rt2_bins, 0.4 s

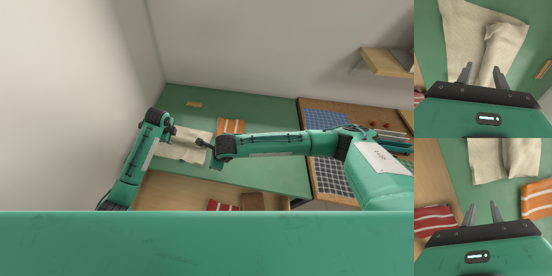R 453 -32 853, 24 15 -96, 95 -23 20, 34. L 586 180 848, 25 -5 -97, 95 -19 25, 50. Base. Head 0 55. Camera 127 0 1504, 57 0 -82, 0 -100 0

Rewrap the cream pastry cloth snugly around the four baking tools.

0 134 111 128 137 136 130 177 146 108 126 131 145 128 139 128 128 128 128 128
